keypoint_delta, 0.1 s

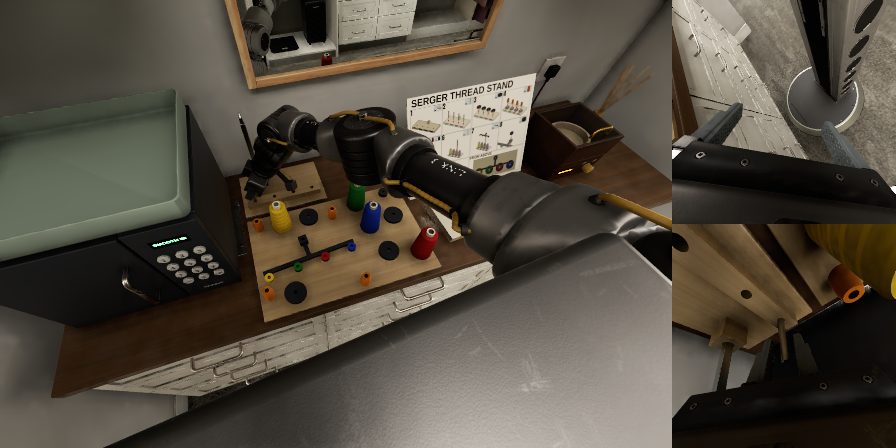R -250 647 532, -49 87 8, -16 0 -99, 27. L -214 711 -77, 65 75 17, -39 51 -77, 110. Base. Head -22 57. Camera 1620, 0 84 54, 100 0 0

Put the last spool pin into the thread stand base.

R500500499495500475503500528 L500500500 B500500500 E501500
